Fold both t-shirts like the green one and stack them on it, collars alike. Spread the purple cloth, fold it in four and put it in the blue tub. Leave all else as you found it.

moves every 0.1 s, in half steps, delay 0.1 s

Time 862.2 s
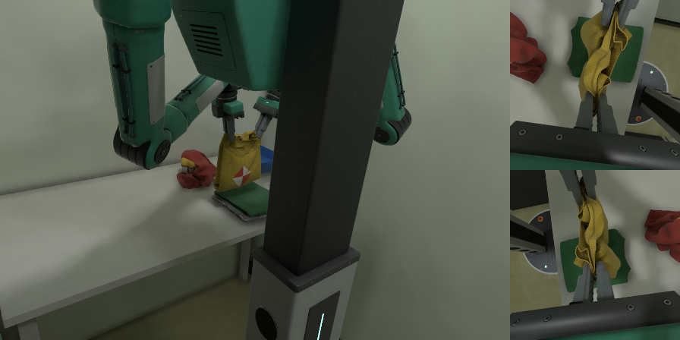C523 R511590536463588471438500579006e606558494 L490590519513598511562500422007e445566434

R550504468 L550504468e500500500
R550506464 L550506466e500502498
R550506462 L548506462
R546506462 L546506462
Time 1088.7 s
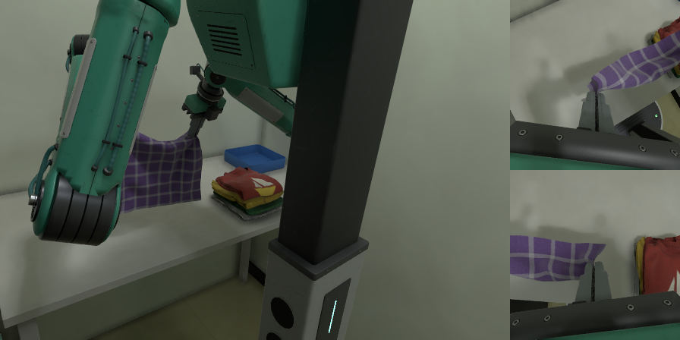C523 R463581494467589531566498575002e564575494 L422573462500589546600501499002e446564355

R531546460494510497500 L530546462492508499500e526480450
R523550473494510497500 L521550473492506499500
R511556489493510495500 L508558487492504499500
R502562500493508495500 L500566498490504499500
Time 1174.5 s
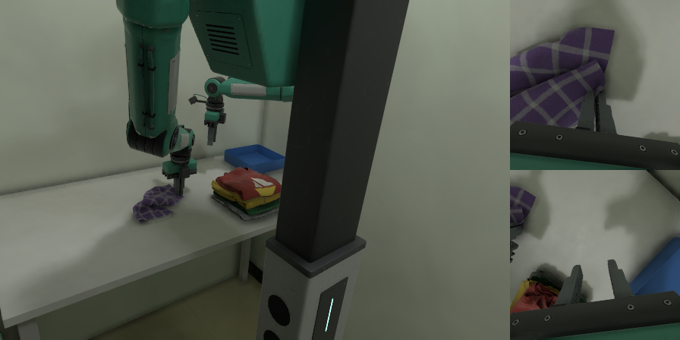C523 R466613582495600500512500599037e557547551 L443651537495600507578500562004e447564445

hold
hold
L497506494
hold
hold
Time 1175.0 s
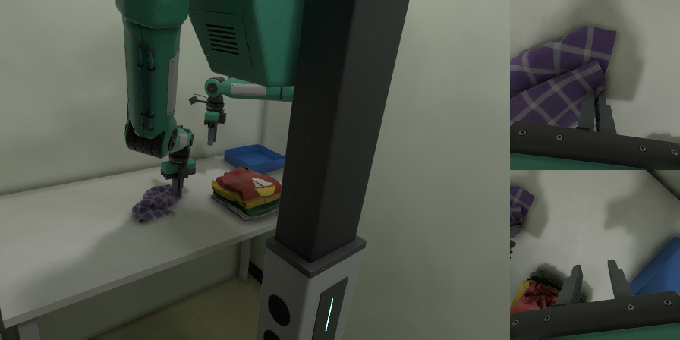C523 R467613582495600500512500599037e557547551 L442651536495600507578500562004e447564445

hold
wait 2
L497492494500502500500
R498498496 L495476493500504500500
R495498495 L493458493500506500500
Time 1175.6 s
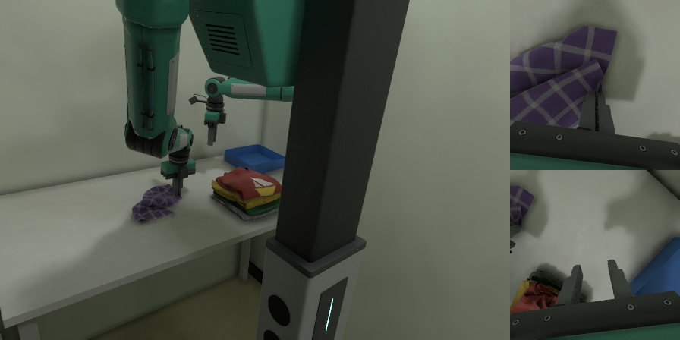C523 R466613582495600500512500599037e557547551 L442650536495600507579500562002e447564444

R495496493 L493448493500510500500e476502485
R495498493502498502500 L489448491500514500500
R493498493 L485454490500516500500
R489500489500498500500 L480460488500518500500
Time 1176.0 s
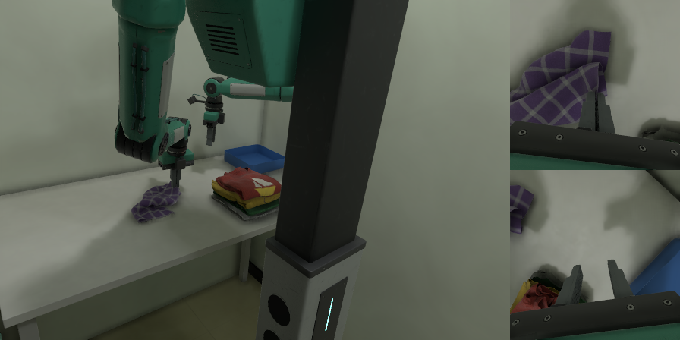C523 R465613581494600501511500599037e557548551 L440639535495600507584500554002e441566439

R486500488 L476464487500522500500
R484502484 L472470485500524500500
R482502482500498500500 L472472483500526500500
R480504482 L471474481500528500500
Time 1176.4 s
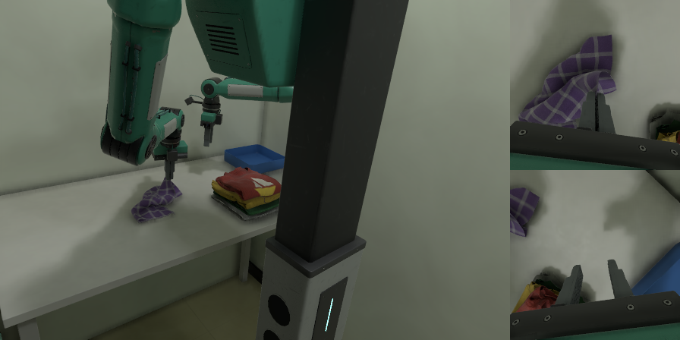C523 R462614579495600501510500599037e553548550 L434632532496600508592500540002e434565435

R480504482500498500500 L468478482500528500500
R479504480500498500500 L468480482500528500500
R479504480500496500500 L470480484500528500500
R479506480 L470484482500526500500
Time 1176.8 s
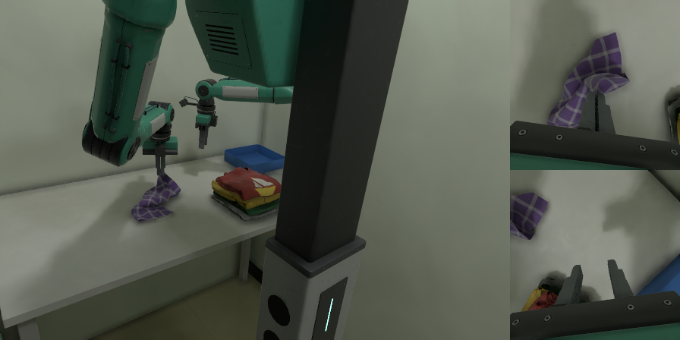C523 R458615576495600500509500600037e550549549 L428628529498600509598500522002e428564432

R480506482 L470484484500526500500
R480504482502498500500 L470486484500526500500
R479504480 L468484484500524500500
R481506480500498500500 L468486484500524498500
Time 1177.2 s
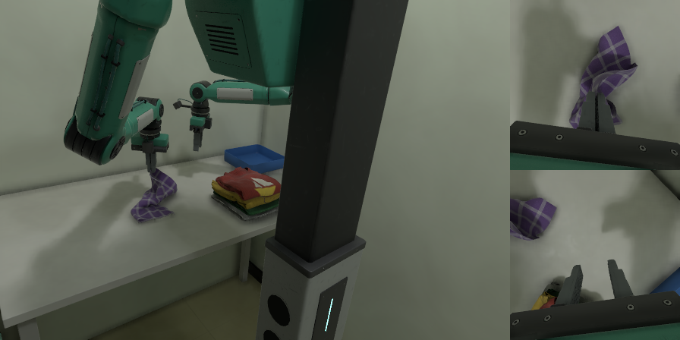C523 R453617572495600501507499600037e545550547 L421624525500600509600500500002e420562427

R479508480 L468486484500526500500
R479508480500498500500 L470486484500526500500
R479506480 L468488484500526500500
R477506481500498500500 L466488484500526500500
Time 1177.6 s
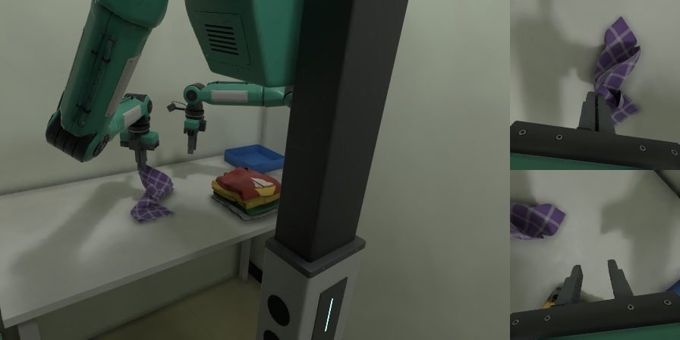C523 R448619568495600500505500600037e541551545 L414622522502600508598500481002e413559424

R477508481 L468490484500526500500
R477508481500498502500 L468492484500524500500
R477508481 L466492486500524500500
R479508480500498500500 L466492486500524500500
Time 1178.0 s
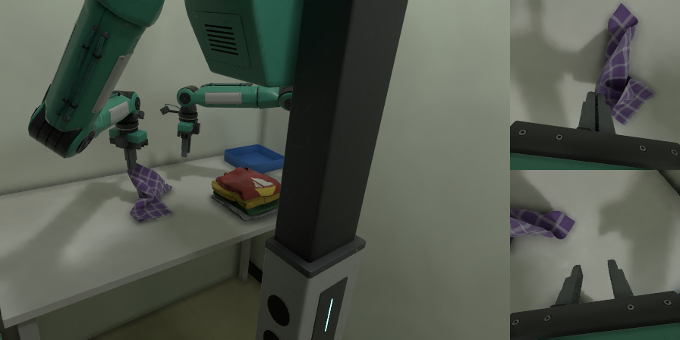C523 R443621564494600500504500600037e536552542 L406620519504600508593500463002e407556422

R481508480 L472494487500522500500
R486506486500498500500 L476498489500518500500
R489504489 L483498492500514500500
hold
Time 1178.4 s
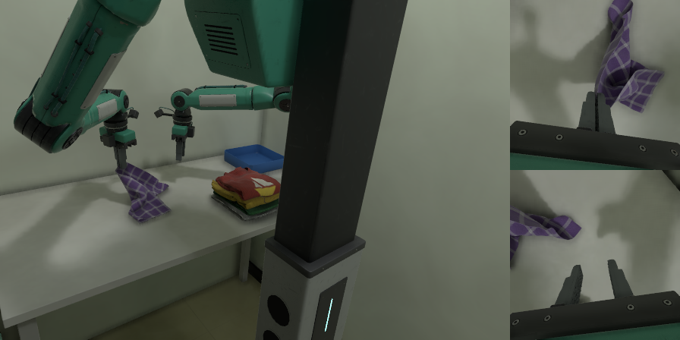C523 R440623561495600500503500600037e533552541 L401619517505600507587499450002e404554421

L500498496
L502498498
R502498498
hold
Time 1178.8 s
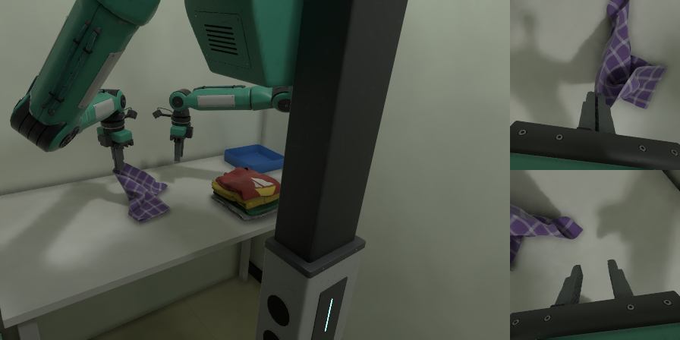C523 R439623560495600500503500600037e532552540 L400619517505600507585499448002e403554420

hold
hold
L504498500
hold
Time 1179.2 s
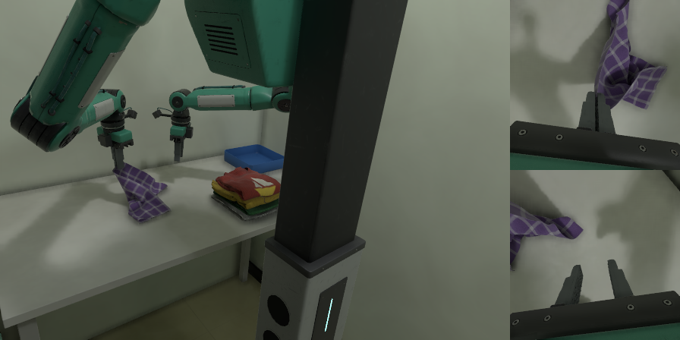C523 R439623560495600500503500600037e532552540 L400619517505600507585499448002e403554420

hold
hold
hold
R493504495502506500500
R485510492502512500503
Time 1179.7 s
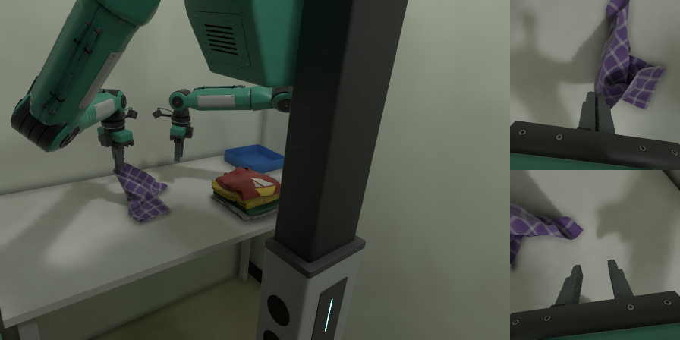C523 R438623560495600500503500600037e532552540 L400619517505600507585499448002e403554420

R476516487500518500500
R470522486500524500500
R470532482500524500500
R472538483500524500500
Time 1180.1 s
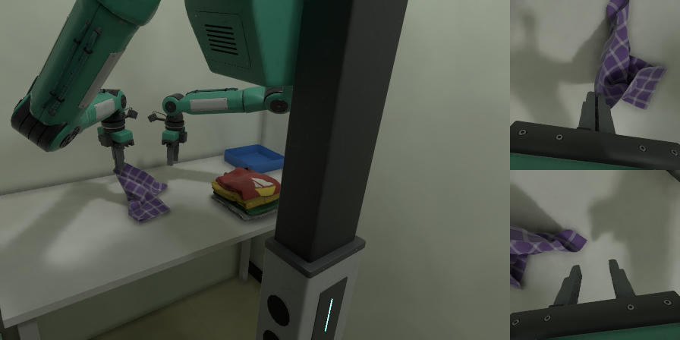C523 R433628558495600501518500598040e526553536 L400619517505600507585499448002e403554420

R478540485502520500500
R480542486502518500500
R486544488500514502500
R491544489500510502500
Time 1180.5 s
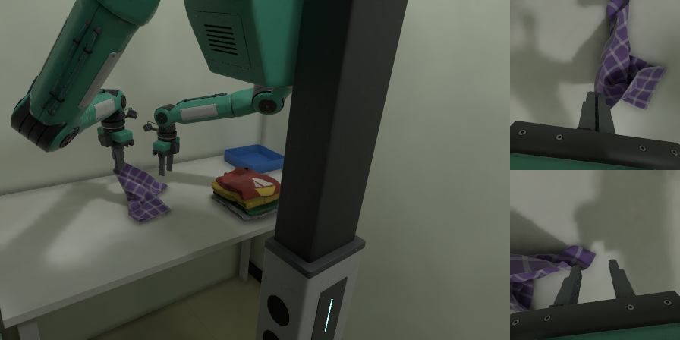C523 R427638555496600502532499595040e516553530 L400619517505600507585499448002e403554420

R495538493500508500500
R498528496
R502512498
R502502498
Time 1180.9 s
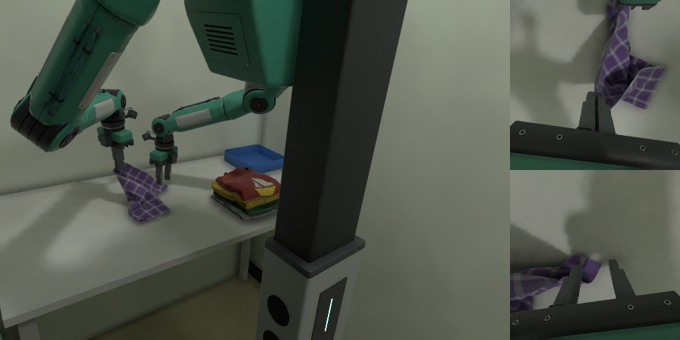C523 R426646554496600502537500593040e510551525 L400619517505600507585499448002e403554420

hold
hold
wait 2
R504496501
R506496501
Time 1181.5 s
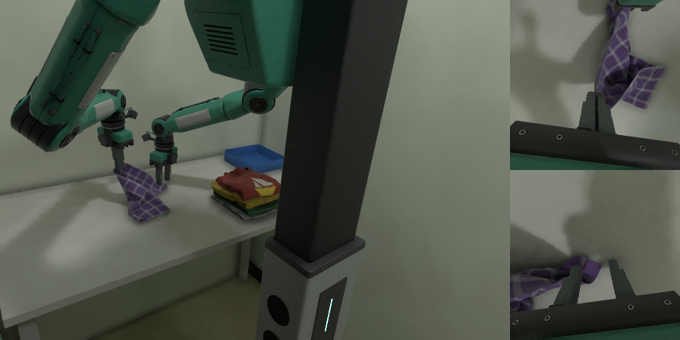C523 R426646554495600502536500593040e509551525 L400619517505600507585499448002e403554420

hold
hold
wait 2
R502500498
R502504498
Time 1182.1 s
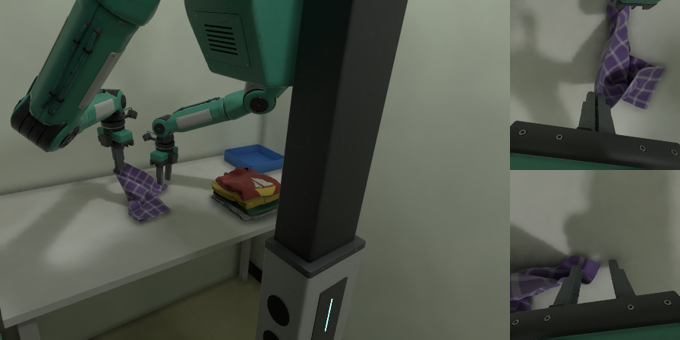C523 R426646554495600502536500593040e510552525 L400619517505600507585499448002e403554420

R501504496
R504502498
R504502498
R504504500
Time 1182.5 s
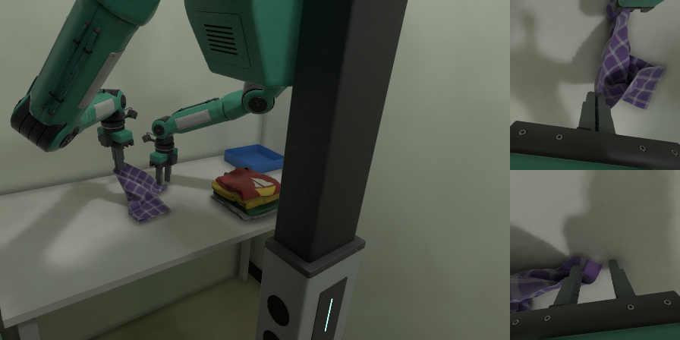C523 R426647553495600502536500593040e509551525 L400619517505600507585499448002e403554420

R502504500
R502502500
R502502498
R502502498
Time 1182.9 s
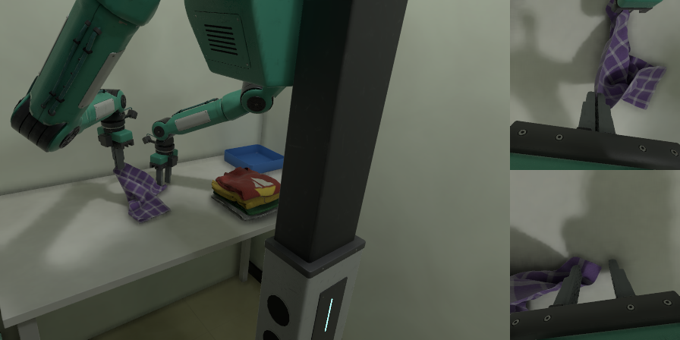C523 R426648554495600502537500593040e507551524 L400619517505600507585499448002e403554420

R502502498
R504504498500502500495
R503504496
R501502494500500500493
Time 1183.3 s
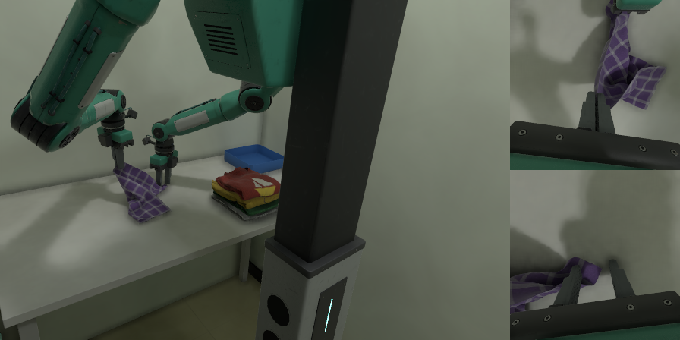C523 R426649553495600502537500593035e506550523 L400619517505600507585499448002e403554420

R501502494
R503502494502500500495
R503502492
R503504492500500500495
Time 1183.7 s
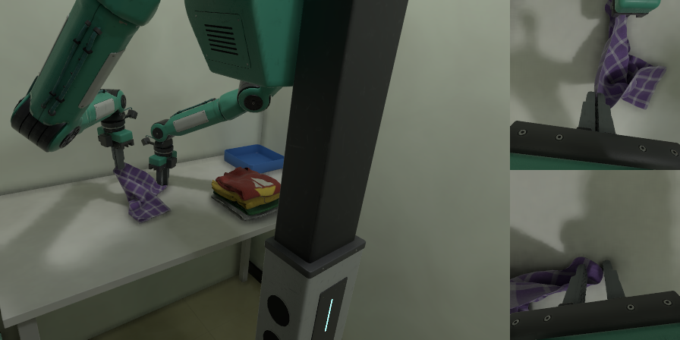C523 R425649552496600503537499593024e506550523 L400619517505600507585499448002e403554420

R503504492
R503502492500500500495
R503502492
R501504492500500502494
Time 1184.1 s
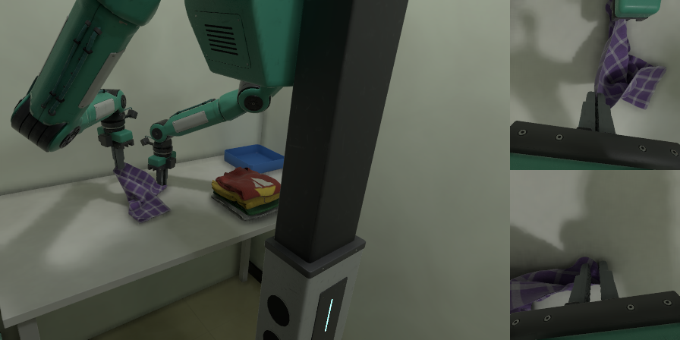C523 R425649551496600502537500593013e505550522 L400619517505600507585499448002e403554420

R500504486500500502494
R502502488
R503502492500500500495
hold
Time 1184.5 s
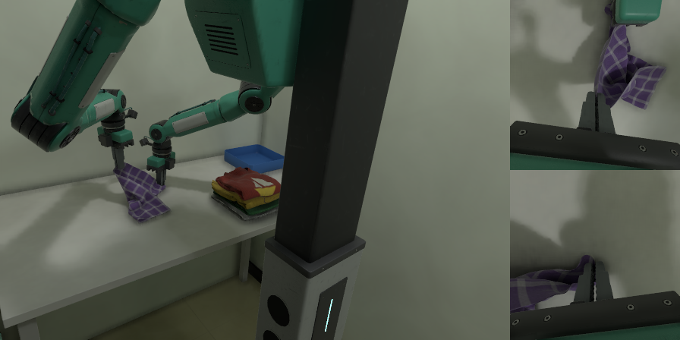C523 R424649550495600503537500593002e506551522 L400619517505600507585499448002e403554420

hold
R504504498
hold
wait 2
Le523514503
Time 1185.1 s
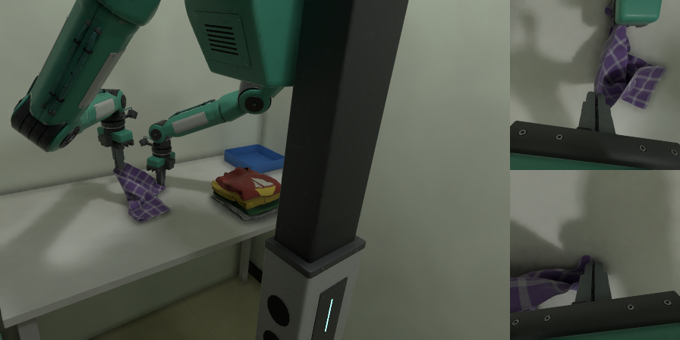C523 R424649550495600503537499593002e506551522 L400619516505600507585499448002e403554420

L502498502e547532506
Le562538509
L502498500500500502500e564536512
Le566532514
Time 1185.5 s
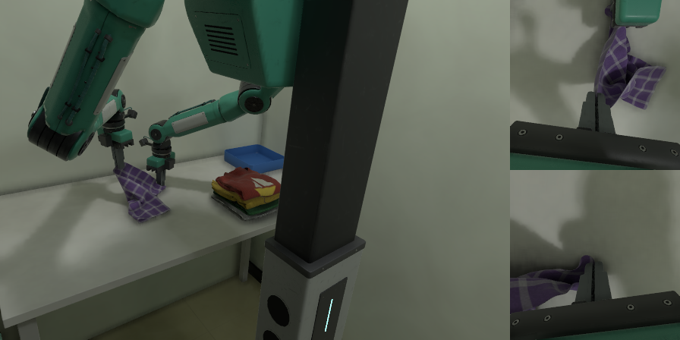C523 R424649549495600503537499593002e506551522 L400619517506600507585499448002e415561421

Le567528520
Le567522524
Le557516523
hold
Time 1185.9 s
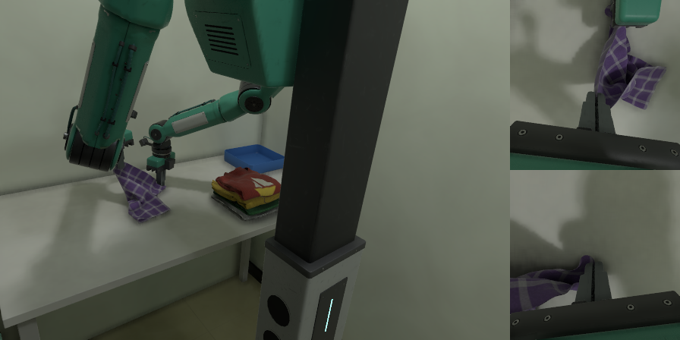C523 R424649549495600503537499593002e505551522 L400619517505600507585499448002e426566424

hold
hold
hold
hold
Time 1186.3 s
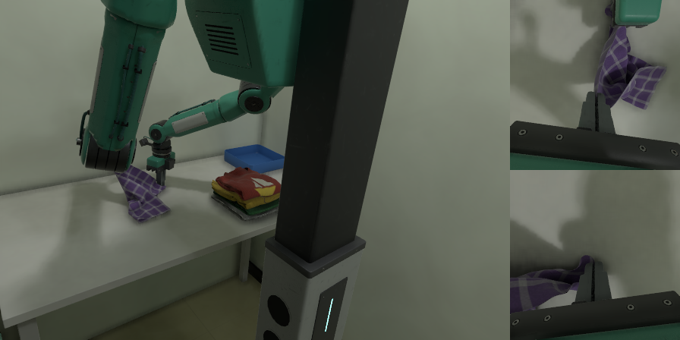C523 R424649549495600502537499593002e505551522 L400619517505600507585500448002e430567425

hold
R503490496500498500500 L498494498
R503476494500494500500 L495490495500502502500
R503456494502490500500 L495486491500504504500
